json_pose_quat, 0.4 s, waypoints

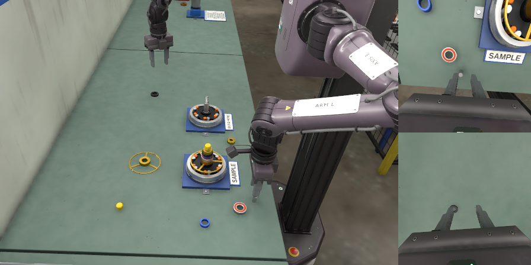R 566 -262 121, 0 0 -100, -85 -53 0, 52. L 203 355 52, 0 -1 -100, 3 -100 1, 28. Base. Camera 377 1003 762, 0 -78 -62, -100 -4 5
{"right": {"position": [0.566, -0.262, 0.121], "rotation": [0.000, -0.874, 0.486, 0.003], "gripper": 0.052}, "left": {"position": [0.203, 0.355, 0.052], "rotation": [0.003, 1.000, 0.015, -0.001], "gripper": 0.028}, "base": [0.000, 0.000, 0.000]}

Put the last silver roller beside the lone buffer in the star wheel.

{"right": {"position": [0.567, -0.263, 0.120], "rotation": [-0.003, -0.872, 0.489, 0.000]}, "left": {"position": [0.201, 0.364, 0.050], "rotation": [-0.002, 1.000, 0.010, -0.001]}}
